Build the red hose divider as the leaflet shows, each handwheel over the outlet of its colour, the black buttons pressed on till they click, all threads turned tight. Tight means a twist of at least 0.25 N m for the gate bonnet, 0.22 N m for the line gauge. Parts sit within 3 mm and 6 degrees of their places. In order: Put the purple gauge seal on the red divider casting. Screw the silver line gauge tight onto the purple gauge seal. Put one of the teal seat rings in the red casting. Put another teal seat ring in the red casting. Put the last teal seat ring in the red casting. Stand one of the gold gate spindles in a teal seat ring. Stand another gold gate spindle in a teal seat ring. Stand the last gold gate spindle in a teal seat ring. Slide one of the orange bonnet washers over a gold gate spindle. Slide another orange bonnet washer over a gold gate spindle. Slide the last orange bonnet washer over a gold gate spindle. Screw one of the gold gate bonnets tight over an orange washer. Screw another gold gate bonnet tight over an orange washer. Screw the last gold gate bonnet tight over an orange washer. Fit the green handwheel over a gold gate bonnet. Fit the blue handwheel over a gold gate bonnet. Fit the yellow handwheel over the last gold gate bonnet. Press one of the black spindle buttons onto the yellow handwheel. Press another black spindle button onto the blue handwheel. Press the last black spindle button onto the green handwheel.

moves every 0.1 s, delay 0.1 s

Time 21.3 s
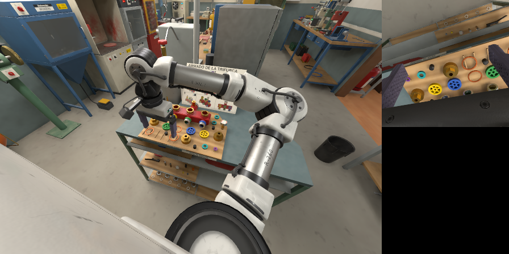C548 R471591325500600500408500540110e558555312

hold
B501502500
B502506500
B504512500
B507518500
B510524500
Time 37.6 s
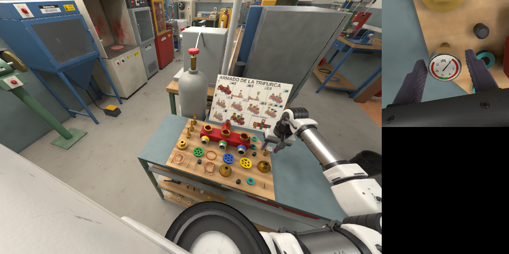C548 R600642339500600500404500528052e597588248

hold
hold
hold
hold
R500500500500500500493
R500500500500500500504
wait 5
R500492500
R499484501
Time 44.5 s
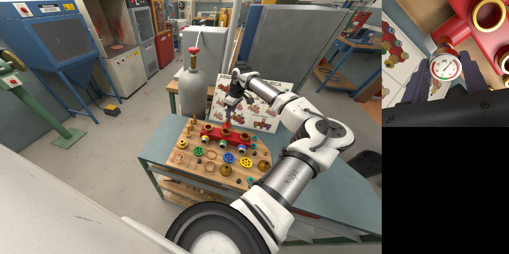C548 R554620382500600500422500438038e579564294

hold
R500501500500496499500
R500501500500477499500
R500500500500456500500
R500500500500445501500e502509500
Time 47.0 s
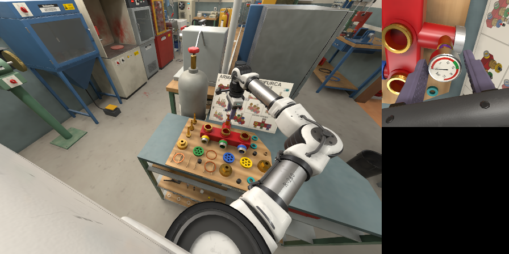C548 R554620382500600500474500596047e580572295

R500500500499442500500e500505500
R500500500499442501500
R500500500499443501500
R500500500500443500500
R500500500500446500500
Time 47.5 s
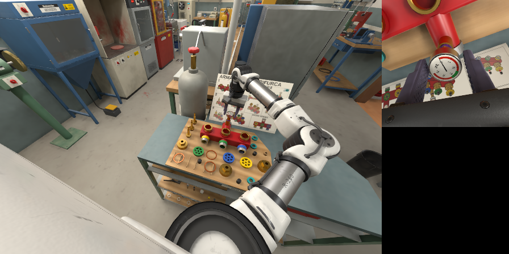C548 R554620382500600500404500527047e580574295

R500500500500465500500
hold
hold
R500500500500500500483
hold
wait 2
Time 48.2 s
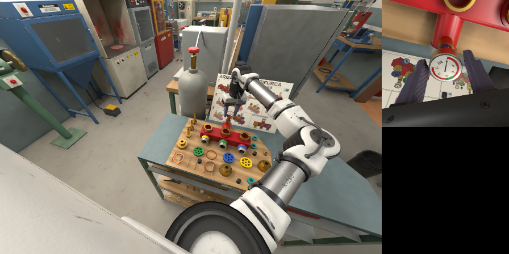C548 R554620382500600500401500485047e580574295

hold
hold
hold
hold
R500500500500523500500
R500500500500546500500
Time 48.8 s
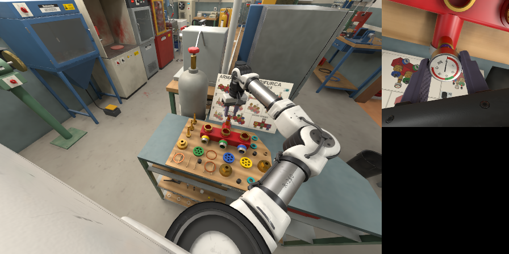C548 R554620382500600500400500497038e580574295

R500500500500557500500
R500500500500558499500
R500500500500558499500e500500499
R500500500500557499500
R500500500500557499500
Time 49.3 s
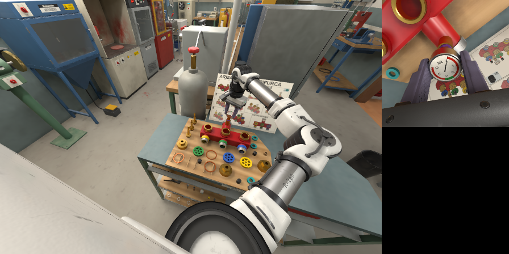C548 R554620382499600500446500584038e580573295

R500500500500557499500
R500500501500558499500
R500500501500558499500
R500500501500558499500
R500500501500557499500e499500502
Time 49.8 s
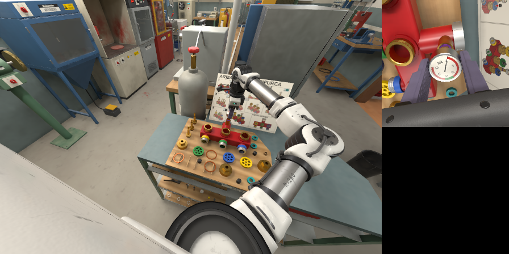C548 R554620382499600500545500589038e580572295

R500500501500557499500
R500500501500558499500
R500500501500558499500
R500500501500558499500
R500500501500557499500
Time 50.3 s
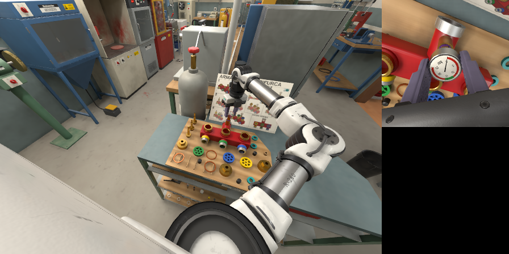C548 R554620382499600500600501507038e580571295

R501500501500557499500
R501500501500558498500
R501500501500558498500
R501500501500558498500
R501500501500558499500
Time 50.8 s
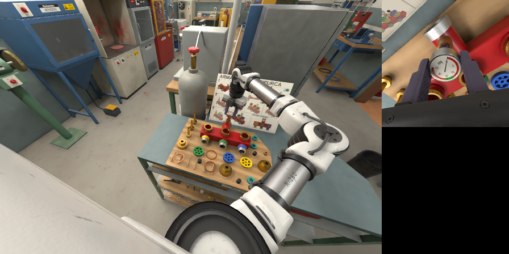C548 R554620382499600500557501418038e580569294

R501500501500557499500
R501500501500557499500e499498501
R501500501499558499500
R501500501499558499500
R501500500499558499500
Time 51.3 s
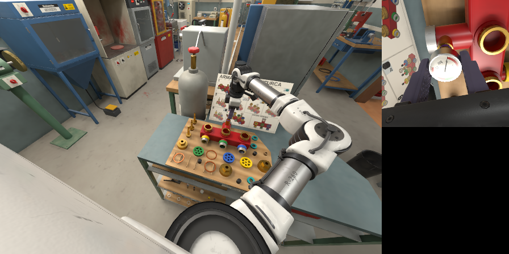C548 R554620382499600500458500409038e579567294

R501500500500554499510
R501500500500535499509
hold
hold
hold
